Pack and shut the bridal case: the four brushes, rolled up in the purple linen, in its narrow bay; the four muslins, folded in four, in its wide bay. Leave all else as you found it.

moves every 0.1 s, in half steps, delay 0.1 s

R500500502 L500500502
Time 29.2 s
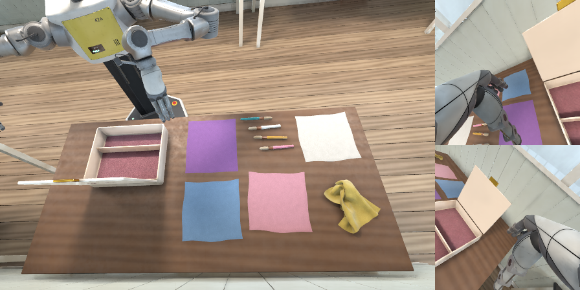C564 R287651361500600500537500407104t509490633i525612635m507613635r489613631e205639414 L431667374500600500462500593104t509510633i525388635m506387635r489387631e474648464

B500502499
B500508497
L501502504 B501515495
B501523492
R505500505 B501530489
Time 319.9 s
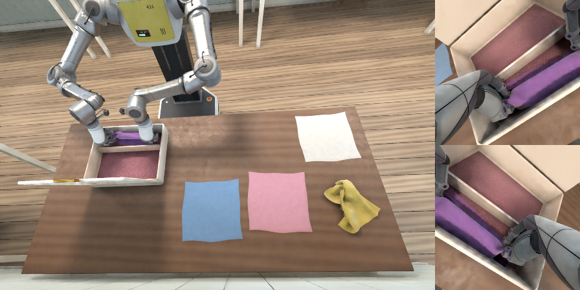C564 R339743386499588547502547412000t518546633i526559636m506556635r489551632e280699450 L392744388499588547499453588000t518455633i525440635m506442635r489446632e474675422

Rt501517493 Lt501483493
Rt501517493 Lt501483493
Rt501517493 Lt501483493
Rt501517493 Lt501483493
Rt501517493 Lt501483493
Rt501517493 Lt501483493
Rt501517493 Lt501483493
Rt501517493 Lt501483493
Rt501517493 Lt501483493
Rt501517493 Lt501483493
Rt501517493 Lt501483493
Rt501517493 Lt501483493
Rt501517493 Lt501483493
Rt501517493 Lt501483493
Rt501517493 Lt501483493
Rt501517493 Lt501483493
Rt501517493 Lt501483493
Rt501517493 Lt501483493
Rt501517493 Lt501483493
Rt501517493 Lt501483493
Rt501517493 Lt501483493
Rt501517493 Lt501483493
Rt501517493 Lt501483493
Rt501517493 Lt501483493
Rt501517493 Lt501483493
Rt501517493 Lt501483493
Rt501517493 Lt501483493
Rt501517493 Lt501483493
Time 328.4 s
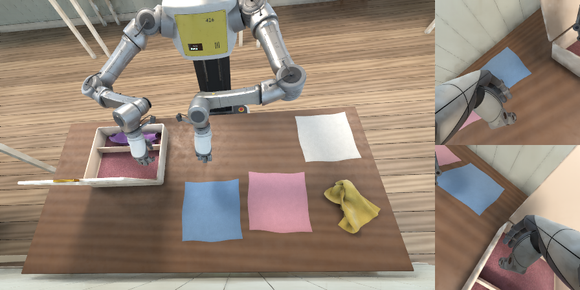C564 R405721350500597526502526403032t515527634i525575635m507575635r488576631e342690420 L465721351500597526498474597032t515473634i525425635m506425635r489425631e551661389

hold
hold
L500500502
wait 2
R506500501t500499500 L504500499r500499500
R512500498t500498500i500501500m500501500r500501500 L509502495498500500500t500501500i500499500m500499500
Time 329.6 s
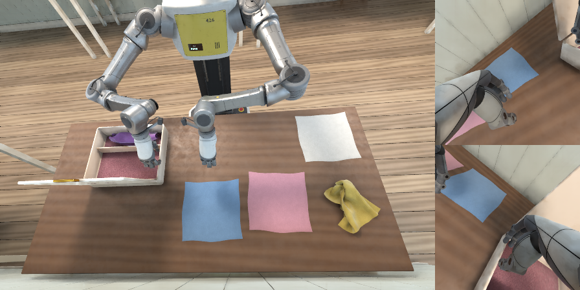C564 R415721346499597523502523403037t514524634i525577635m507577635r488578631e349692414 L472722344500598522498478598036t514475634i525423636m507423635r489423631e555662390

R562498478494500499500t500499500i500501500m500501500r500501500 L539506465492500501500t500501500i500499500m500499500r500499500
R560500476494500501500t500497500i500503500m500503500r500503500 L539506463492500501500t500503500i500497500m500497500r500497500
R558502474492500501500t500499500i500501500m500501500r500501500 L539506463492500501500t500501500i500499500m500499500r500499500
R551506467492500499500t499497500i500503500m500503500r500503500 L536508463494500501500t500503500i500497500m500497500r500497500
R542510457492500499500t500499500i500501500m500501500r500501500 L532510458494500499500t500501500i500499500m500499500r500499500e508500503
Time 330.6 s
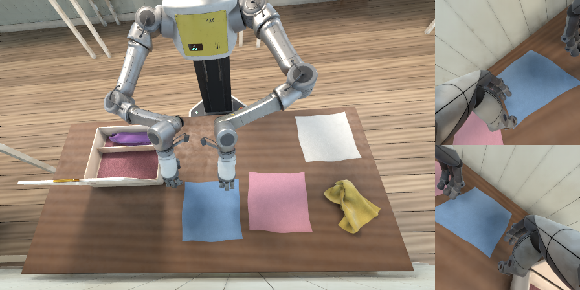C564 R439725322500599512502512401048t513519634i525583635m507583636r488583631e373694399 L489727320500599511498489599047t513481634i525418636m507418635r489417631e561665392

R520520446492500501500i500501500m500501500 L517518452494500501500i500499500m500499500r500499500
R522520444490500499500t500498500i500502500m500502500r500502500 L519518454492500501500t500502500i500498500m500498500r500498500
R522520444490500499500i500501500m500501500 L519518454492500499500i500499500m500499500r500499500
R518522446492500499500t500498500i500501500m500501500e540494485 L515518454494500499500t500502500i500498500m500498500r500498500
R515528448492500499500e540494485 L512522455494500501500i500499500m500499500
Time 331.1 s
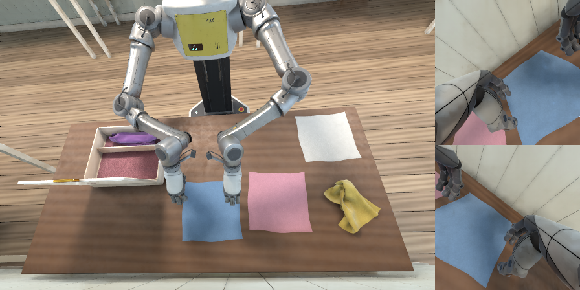C564 R445731307500600506502506400052t513517634i525585635m507585636r488586631e385692394 L494732306500600506498494600051t513483634i525416636m507415635r489415631e556668391

R513532451492500499500e540498489 L512528459492500501500m500499500
R510536457492502499500 L509534465t500501500
R507534467 L506534475494500499500
R502532474496500499500 L502530484
R500522484496500499500 L501520490
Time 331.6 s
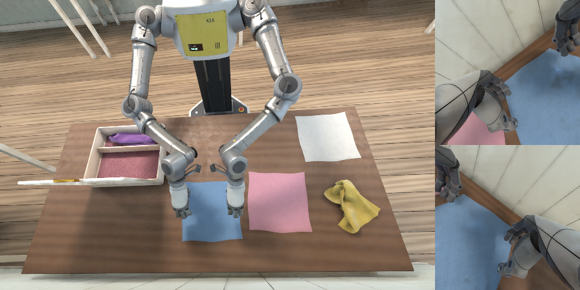C564 R448739296500600503502503400053t513516634i525585635m507585636r488586631e394692392 L496739297500600502498498600053t513484634i525415636m507415635r489414631e551673391

R501514492496500499500 L499512496
L500506500
R498502500 L500502502498500500500
hold
hold
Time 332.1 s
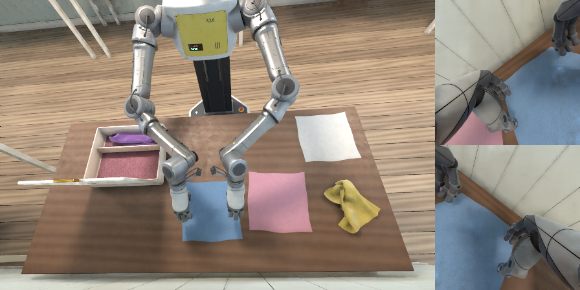C564 R448741293500600501502501400053t513516634i525585635m507585636r488586631e397693392 L496742295500600501498499600053t513484634i525415636m507415635r489414631e549675391

R500504502 L500504502
R498508502 L500508500e494500499
R498514502 L500514500e492502499
R496520501 L500518500
R496522501 L500520500498498500500
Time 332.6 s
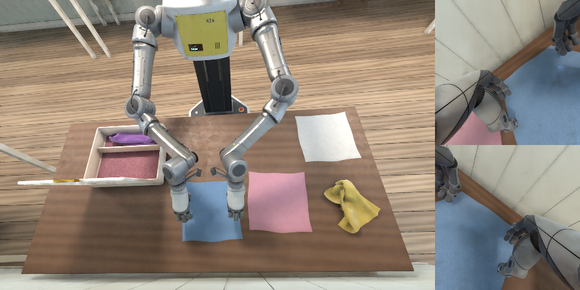C564 R447744293500600501502501400053t513516634i525585635m507585636r488586631e397694393 L496744295500600501498499600053t513484634i525415636m507415635r489414631e548676391

R496522501 L498522500
R498520502 L498522502
R498520502 L500520500
R498516500 L500514500500500502500
R498510500 L500510502
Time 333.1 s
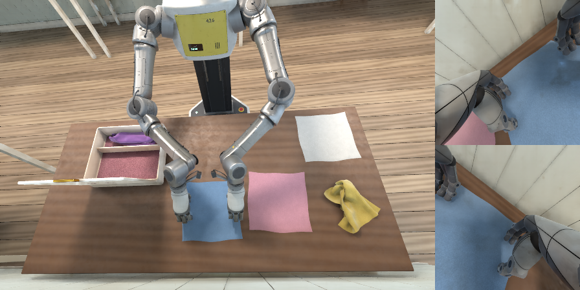C564 R446750293500600501502501400053t513516634i525585635m507585636r488586631e398696393 L496750294500600501498499600053t513484634i525415636m507415635r489414631e546679391

L500504502
R499502504
hold
hold
L500502502
hold
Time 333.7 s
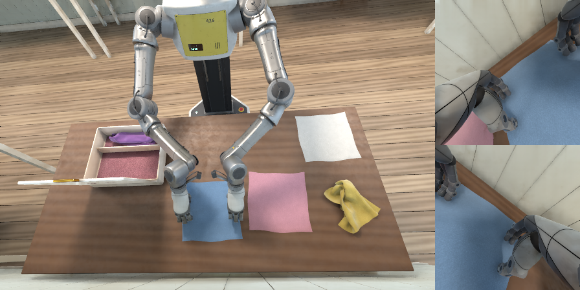C564 R446750293500600501502501400053t513516634i525585635m507585636r488586631e398696394 L496750294500600501498499600053t513484634i525415636m507415635r489414631e546680391

R498502502 L500504502
R500504502 L500506502
R500504502
L500504502
R500502502 L500506502
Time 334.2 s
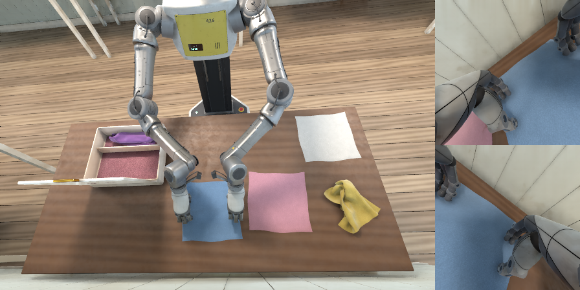C564 R446751293500600501502501400053t513516634i525585635m507585636r488586631e398697394 L496751294500600500497500600053t513484634i525415635m507415635r489414631e545680391

Lm500499500
Li500499500
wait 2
Rt501504500i500497500m500496500r500496500 Lt501496500i500503500m500503500r500504500
Rt501505500i500495500m500495500r500495500 Lt501495500i500505500m500504500r500505500
Rt501505500i500495500m500495500r500495500 Lt501495500m500504500r500505500
Rt501504500i500495500m500495500r500495500 Lt501495500i500505500m500504500r500505500
Rt501504500i500495500m500495500r500495500 Lt501496500i500505500m500504500r500505500
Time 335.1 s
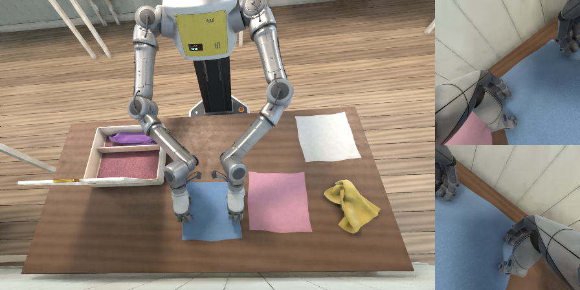C564 R446751293500600501502501400043t514521634i525580635m507580635r488581631e398697394 L496751294499600500497500600045t514479634i525418635m507418635r489419631e545680391

Ri500495500m500495500r500495500 Lt501496500i500505500m500504500r500505500
Rt501504500i500495500m500495500r500495500 Lt501496500i500505500m500504500r500505500
Rt501504500i500495500m500495500r500495500 L501506504t501496500i500505500m500504500r500505500
Ri500495500m500495500r500495500 Lt501496500i500505500m500504500r500505500
Rt501504500i500495500m500495500r500495500 Lt501496500i500505500m500504500r500505500
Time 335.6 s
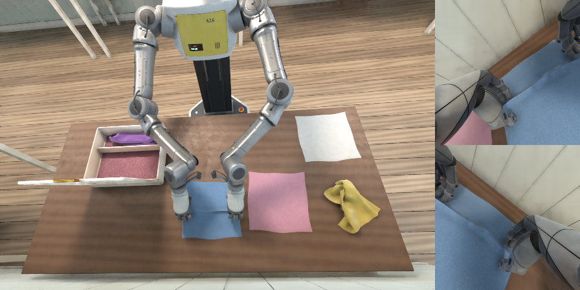C564 R446751293500600501502501400030t515526634i525572635m507573635r488573631e398697394 L496751294499600500497500600033t515474634i525424635m507425635r489427631e545680391

Rt501504500i500495500m500495500r500495500 Lt501496500i500505500m500504500r500505500
Rt501504500i500495500m500495500r500495500 Lt501495500i500505500m500504500r500505500
Rt501504500i500495500m500495500r500495500 L501504504t501495500i500505500m500504500r500505500
Rt501504500i500495500m500495500r500495500 Lt501495500i500505500m500504500r500505500
Rt501504500i500495500m500495500r500495500 Lt501496500i500506500m500504500r500505500
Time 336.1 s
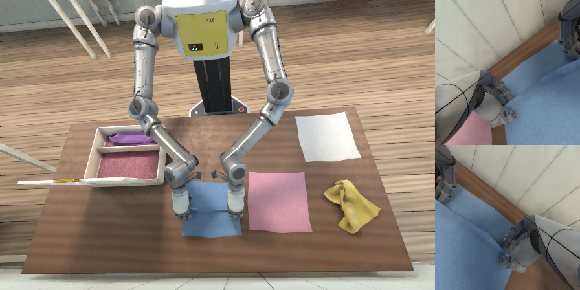C564 R446751293500600501502501400017t515532634i525565636m507565635r488565632e398697394 L496751294499600500497500600021t516468634i525431636m507431635r489435632e546680391

Rt501504500i500494500m500495500r500494500 Lt501495500i500506500m500504500r500506500
Rt501504500i500494500m500495500r500494500 L500506502t501495500i499506500m500504501r500506500
Rt501504501i500494500m500494500r500494500 Lt501495500i499507500m500504501r500506500
Rt501504501i500494500m500494500r500494500 L499504504t501495500i500507500m500505500r500506500
R500502502t501505500i500494499m500494500r500494500 Lt501495500i500507500m500506500r500506500
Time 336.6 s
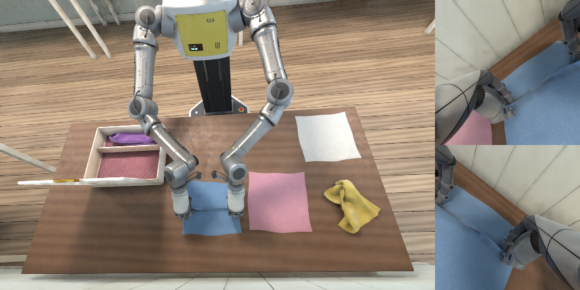C564 R446751293500600501502501400003t516538635i525557636m507557636r488556632e398697394 L496751294499600500497500600008t517461635i525439636m506437636r489444632e545680391

R500504502t501507500m500495500 Lt501495500i500508499m500506500
Rt501507499 Lt501494500i500508498m500506500
Rt501508497i499495498m499497498 Lt501493499m500506499
Rt502517494i497490496m499493496 Lt501493499m500506499
R500504502t503525490i496486494m499491495 Lt501491497i498506498m500503499
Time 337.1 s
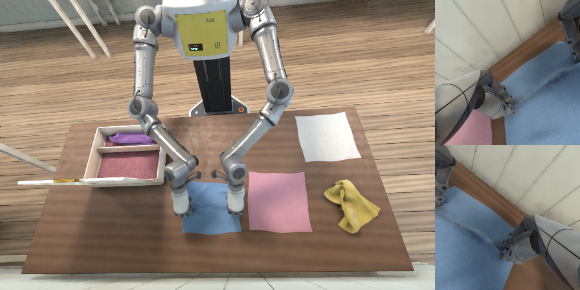C564 R446751293500600501502501400000t517539635i526553635m507554636r488551632e399697394 L496751294499600500498500600000t517458636i527445636m507444636r489449632e545680391

Rt503527490 L502506502t502482494i496511496m499505497
Rt503526490i495487494 Lt503474490i495515494m499507496
R498504502t503525490i494489495 Lt503473489m499508496
Rt503525490 Lt503474490
Rt503524490i494489495 Lt503475490
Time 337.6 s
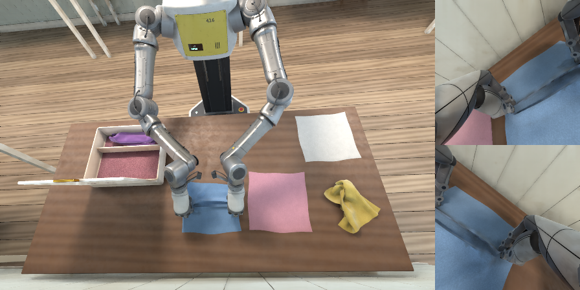C564 R446751293500600501502501400000t517542635i528551635m507553636r488551632e399697394 L496751294499600500498500600000t517456635i527446636m506446635r489449632e545680391

Rt503525490 L502504502t503475490m500506497
Rt503524490 Lt503475490
Rt503524491 Lt503475490
Rt503524491 Lt503475490
Rt503524491 Lt503475490
Rt503524491 Lt503475490
R498502502t503524491 L502502502t503475490
R498496502t503524491 L502498502t503475490
R500490502t503524491 L502492502t503475490
R500486502t503523490 L501486504t503475490
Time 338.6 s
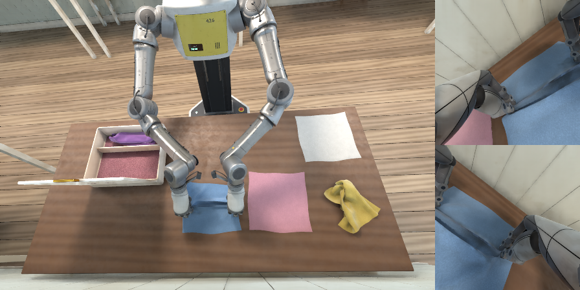C564 R446750293500600501502501400000t517543635i527553635m507554636r488551632e398696394 L495750294500600501498499600000t517456635i527446636m506446635r489449632e546680391

R499484504t503523490 L501484504t503475490
R499482504t503523490 L499482504500500500500t503476490
R500482502t503523491 L501484504t503476490
R502484502t503523491 L502484502t503476490
R502482502t503523491 L502482502t503476490
